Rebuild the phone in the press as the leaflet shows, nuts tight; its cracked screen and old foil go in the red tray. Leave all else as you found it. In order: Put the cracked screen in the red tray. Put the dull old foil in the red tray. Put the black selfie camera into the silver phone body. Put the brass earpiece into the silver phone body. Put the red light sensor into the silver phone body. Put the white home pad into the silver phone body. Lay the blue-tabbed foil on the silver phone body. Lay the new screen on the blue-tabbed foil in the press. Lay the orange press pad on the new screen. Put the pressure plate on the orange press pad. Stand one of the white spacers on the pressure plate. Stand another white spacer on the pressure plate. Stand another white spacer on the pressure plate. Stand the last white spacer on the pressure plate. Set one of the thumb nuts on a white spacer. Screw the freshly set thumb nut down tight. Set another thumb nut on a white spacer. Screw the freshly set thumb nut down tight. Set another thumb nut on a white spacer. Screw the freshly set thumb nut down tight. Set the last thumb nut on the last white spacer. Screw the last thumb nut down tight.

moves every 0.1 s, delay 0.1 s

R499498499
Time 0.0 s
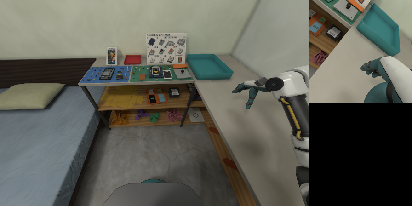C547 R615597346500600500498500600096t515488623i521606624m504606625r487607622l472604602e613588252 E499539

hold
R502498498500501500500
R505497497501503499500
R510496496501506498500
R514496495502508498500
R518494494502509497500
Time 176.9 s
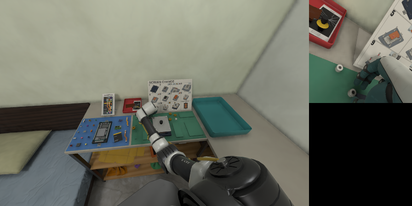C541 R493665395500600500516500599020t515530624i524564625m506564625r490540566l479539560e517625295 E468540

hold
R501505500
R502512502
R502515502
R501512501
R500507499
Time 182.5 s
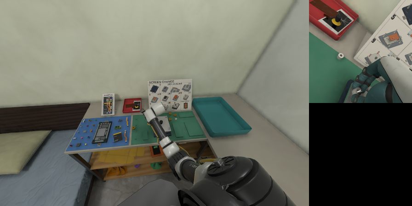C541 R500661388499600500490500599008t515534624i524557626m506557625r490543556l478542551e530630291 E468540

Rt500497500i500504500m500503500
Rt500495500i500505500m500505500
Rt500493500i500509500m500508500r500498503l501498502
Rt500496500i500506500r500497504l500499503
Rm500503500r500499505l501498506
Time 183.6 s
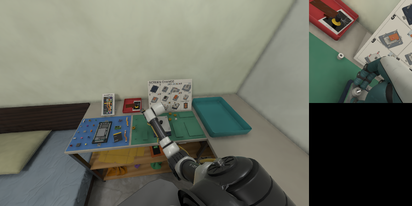C541 R500661388499600500490500599023t515528625i524565625m506565625r490541563l478540558e530630291 E468540

R499484499r500500502
R499490499r500500502
hold
R500498498
hold
R499497499t500501500i500501500
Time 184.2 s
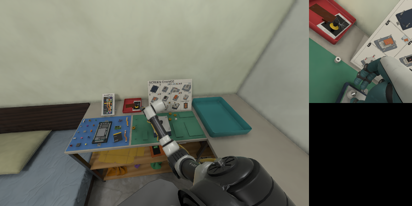C541 R500656388499600500490500599023t515528625i524566625m506565625r490541566l479540560e529629292 E468540

R496493503500499500500t500506499i499499500m500498499l500500499
R491489509500496500500t500501500i500499500m500499500l500499500
R478492522500491500500t500504499i500499500m500498500
R467501533501486500500t500498500m500500501
R463510537501485499500
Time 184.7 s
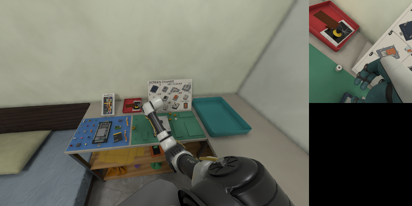C541 R493653395499600499481501598018t515531624i524565625m506564625r490541566l479539560e526626297 E468540

R467518533501486499500
R478521522501490500500
R490522509
R499516500
hold
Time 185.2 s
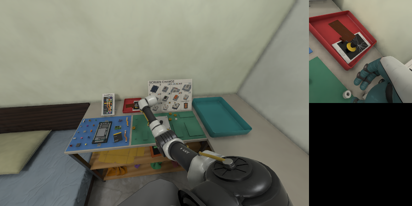C541 R482664407500600500464500593021t515529624i524565625m506564626r490541566l479539560e515615308 E468540

hold
hold
R498506499
R496512498
R496515498
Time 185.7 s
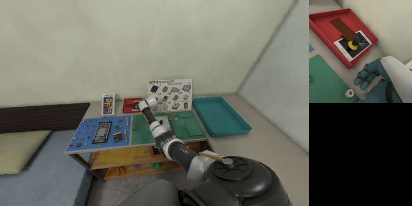C541 R482667407500600500465500594021t515529624i524565625m506564626r490541566l479539560e515615308 E468540

R497512498
R499506498
hold
hold
Rt500504500i500496500m500494499
hold
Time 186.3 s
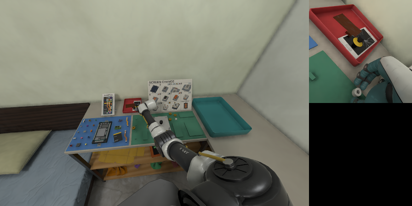C541 R481671407500600500465500594021t515529624i524565625m506564626r490541566l479539560e514614308 E468540

Rt500504500
Rt500504500i500496500m500496500
Rm500496500
Rt500504500i500496500m500499500
Rt500499500i500496500m500501500
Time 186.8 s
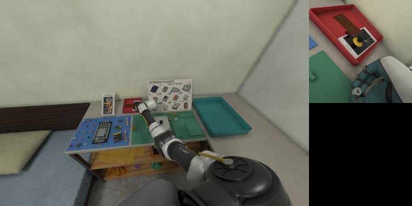C541 R481671407500600500465500594010t515534624i524559625m506557625r490541566l479539560e514614308 E468540

Rt500501500i499500500m500499500
Rt500506498i499499499m500496499l500501499
Rt501510497i499498499m500495498r500500497l501500497
Rt501508498m500497499
Rt500508498i499496499m500497498r500500497l501500497
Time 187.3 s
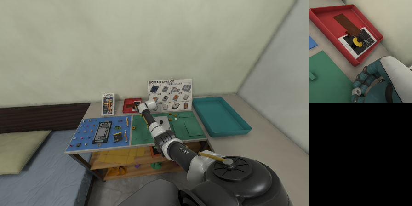C541 R481671407500600500465500594008t515534624i524559625m506557625r490541565l479539559e514614308 E468540

Rr500500497l501500497
Rm500496498
Rr500500497l500500498
Rr500500497l500500498
R501494498
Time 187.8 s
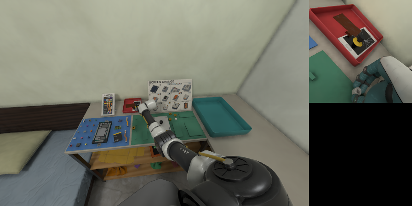C541 R481671407500600500465500594008t515535624i523559625m506557625r490540561l479539554e514614308 E468540

R505488497
R518483493r500501498l500501499
R532481488
R545479483t500508497l500501499
R550478481t500509497i500495498r499501499l500501499
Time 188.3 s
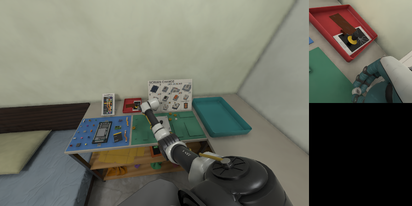C541 R489666404500600500465499594008t515535624i523559625m506557625r490541557l479540552e521619305 E468540

R553477480t500511497m500495498
R552477481t500510497i499495498r499501499l500501499
R550478481r500501499l500501499
R547480482r500502499
R536484486
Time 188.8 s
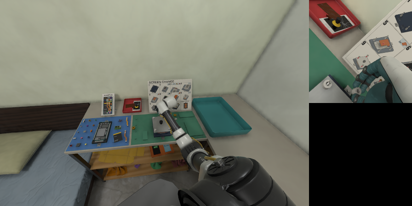C541 R514655395500600501465499594007t515535624i524558625m506557625r490542556l478541551e549624298 E468540

R524488490
R510493495
hold
hold
hold
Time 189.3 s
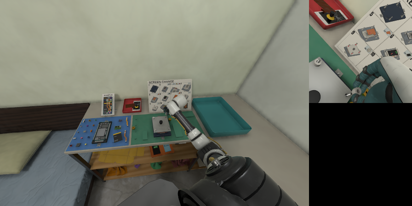C541 R525651391499600500465499594007t515535624i523558625m506557625r490543556l478542551e564621296 E468540

R500499499
R500500499
R500502499501500499500
R500504500
R500505500501500499500
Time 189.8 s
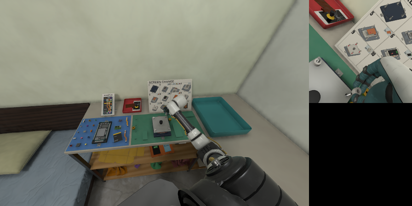C541 R525651391500600501465499594007t515535624i523558625m506557625r490543556l478542551e564621296 E468540

R499505500501500499500
R499506499
R499506499
R500506499
R500508499
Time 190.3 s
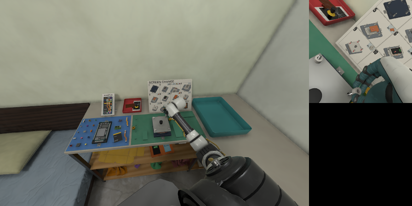C541 R525655391501600502465499593007t515535624i523558625m506557625r490543556l478542551e562622294 E468540

R500511499
R499511499
R499509499
R499505499
hold
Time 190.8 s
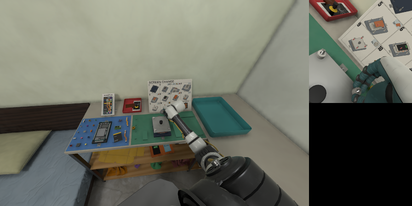C541 R525661391501600502464499593007t515535624i523558625m506557625r490543556l478542551e561624293 E468540

hold
R500499499t499507498i500497499m500496498
Rt500502499i500499499m500499499
Rt500499500i500501500m500501500
Rt500497500i500503500m500503500
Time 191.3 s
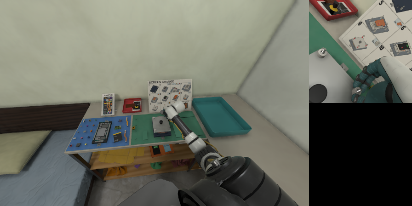C541 R525661391501600502465499593008t515535624i524559625m506557625r490543556l478542551e561624293 E468540

Rt500495500i500505500m500505500
Rt500493500i500507500m500508500r500498504l500499504
Rt500492500r500499503l500499503
Ri500502500r500498507l501498506
R499498499t500495500m500501500r500499504l501499503
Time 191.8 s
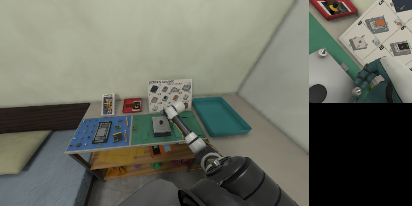C541 R525661391501600502465499593021t515530624i524566625m506565625r490542558l478541553e561624293 E468540

R499494499t500496501r500500504
R499489499r500500502l500500502
R500485499t500501501r500500502
R500484499t500504500r500500502
R499489499r500500502l500500502
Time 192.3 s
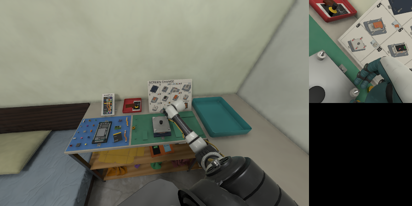C541 R525658391501600502465499594027t515524625i524566625m506566625r490541564l478539557e562623294 E468540

Rr500499501
Rr500499501l501500501
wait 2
R500498499
R503496500500498500500t500503499m500499499
R509494501500494500500t500507498i499498500m500497499r500500499l500500499
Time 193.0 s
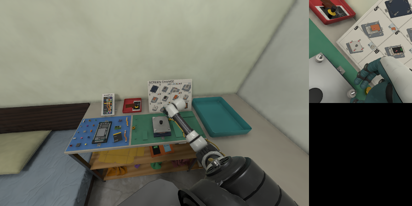C541 R525656391501600502465499593023t515528624i524566625m506566625r490540566l479539559e562623294 E468540

R521495503500486500500t500502500i500501500m500499500r500500501l500499500
R536498504499476500500t500504499i500499500m500498500r500500499l500500499
R546504506499471501500t501506498i500497499m500497499r500500497l500500497
R546512507499471501500t500497501i500499501m500500501r500500501l500500501
R537518506499476501500t500499500i500501500m500500501r500500501l500500501
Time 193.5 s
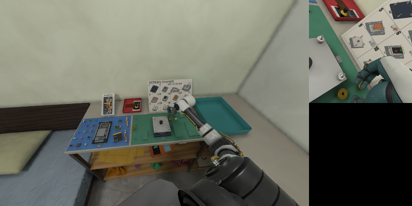C541 R538656393501600501438500579015t516534623i524565625m506563624r490540565l479539558e577611298 E468540

R518520502500487501500t499494502i500501501m500502501
R504517499
R498509498
Rl501500501
hold
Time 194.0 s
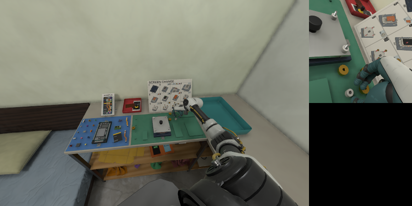C541 R548665394499600500423499564020t515530624i524565626m506564625r490540566l478539559e577608302 E468540

hold
R499505498
R497512497
R497515497
R498512498
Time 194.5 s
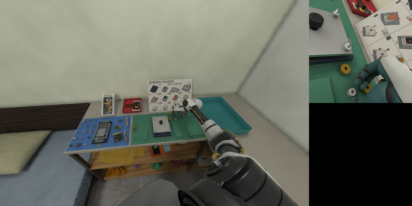C541 R548668394499600500423499564020t515529624i524564626m506564625r490540566l479539560e576609302 E468540

R499506498
hold
hold
hold
R499499499t500505500i500494500m500495500
hold
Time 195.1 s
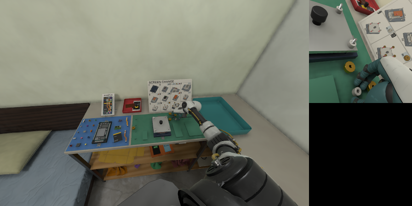C541 R547671394499600500423499564020t515530624i524564626m506564625r490540566l479539560e574611302 E468540

Ri500494500m500495500
Rt500507500i500494500m500495500
Ri500494500m500495500
Rt500502500i500493500m500495500
Rt501506498i499498499m500499499
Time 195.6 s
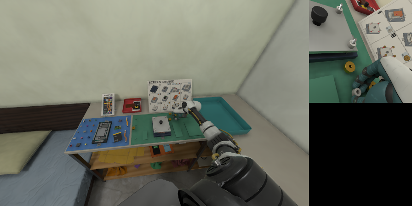C541 R547671394500600500423500564010t515532626i524557626m507558626r490540566l479539560e574610302 E468540

Rt501511496i499497498m500498498r500500498l500500498
Rt502516495i498496497m499496497r500500497
Rl501500497
Ri499493498m499494498r500500497l501500497
Rr500500497
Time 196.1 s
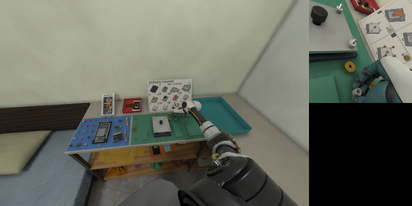C541 R547671394500600500423500564007t515534625i524556626m506557625r490540563l479539558e574610302 E468540

Rl500500498
Ri498493497r500500497l500500498
hold
R499499498r500501497l500501498
R497497495500502500500
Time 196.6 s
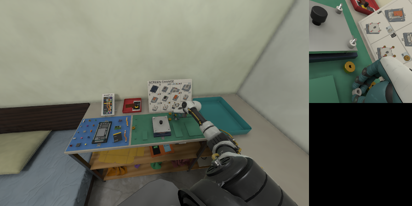C541 R547671394499600500423499564007t514534625i524555626m506556625r490540559l479539554e574611302 E468540

R494493489500505500500
R488485479500509500500r499501498l500501498
R482478469500514500500
R476474461500517500500
R474472458500519501500r500502499l500501499
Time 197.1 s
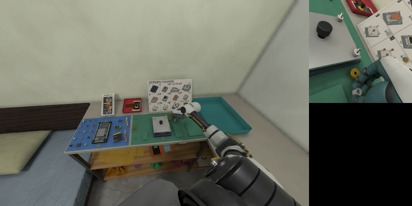C541 R543667386500600500431500573007t514535625i524555625m506557625r490541557l478541552e583610293 E468540

R472471457500520501500
R472471457500520501500
R476475464500517501500
R483482474500513500500
R490490486499507500500
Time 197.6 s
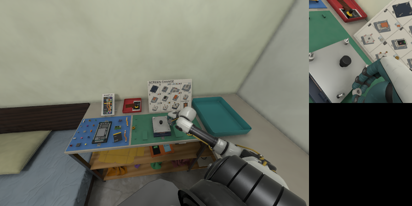C541 R530653366499600501459498591007t514535625i524555625m506557625r490543556l478542551e591610281 E468540

R495496494499503500500
hold
hold
hold
hold
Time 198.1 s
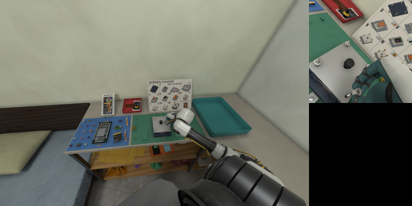C541 R528651362499600501465499594007t514535625i524555625m506557625r490543556l478542551e589613278 E468540

hold
R498499501
hold
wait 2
R499501499501500499500
R498503499502500499500
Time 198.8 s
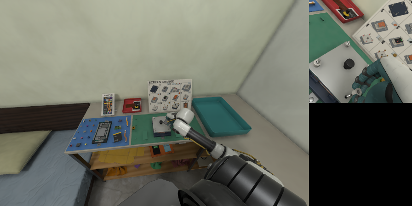C541 R528651362499600501465499594007t514535625i524555625m506557625r490543556l478542551e589614278 E468540

R498504499503500499500
R498504499503500499500
R499506499
R499507500
R499507500
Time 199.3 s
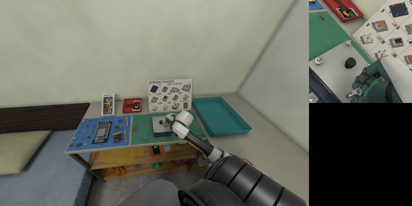C541 R528653362501600504465496594007t514535625i524555625m506557625r490543556l478542551e586618275 E468540

R499508500
R499510500
R498512500
R498511499
R499508499
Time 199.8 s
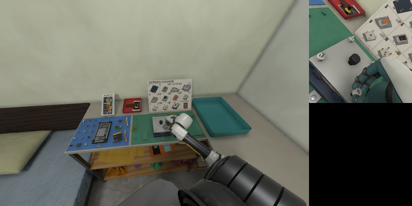C541 R527659363501600504465496594007t514535625i524555625m506557625r490543556l478542551e582621273 E468540

hold
R499500500
hold
hold
Rt502506499i499496499m500497499
Rt500499500i500499500m500499500
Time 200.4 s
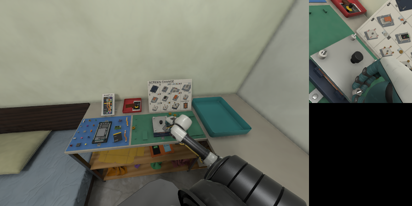C541 R527661363501600504465496594007t514535625i524555625m506557625r490543556l478542551e581622272 E468540

Rt500498500i500502500m500502500
Rt500496500i500504500m500504500
Rt500493500i501510500m500509500r500499502l500499501
Rt501492500i500509500m500509500r500497503l501497503
Rt501493500i500506500m500505500r500499505l500499504
